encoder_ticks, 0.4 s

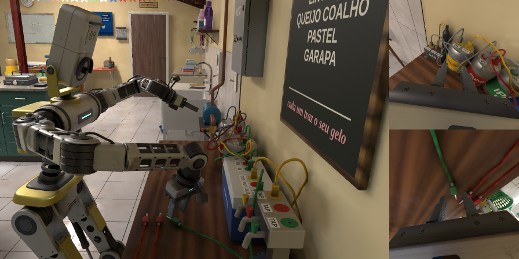R joints 94 40 -102 73 -66 88 -111, 489 -221 54, -25 20 -95, -62 -79 0, 38. L joints 113 68 -99 132 44 -95 89, 474 328 254, 77 42 -48, 49 -87 1, 32. Torso joints 407. Base. Camera 619 -1019 553, -10 95 -28, 99 11 2
3115,2503,885,2879,1292,3050,784,38,3337,2818,926,3550,2543,972,3060,32,407,0,0,2048

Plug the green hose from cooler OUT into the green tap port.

3074,2490,881,2850,1286,3030,757,38,3337,2818,926,3551,2543,972,3060,32,407,0,0,2048
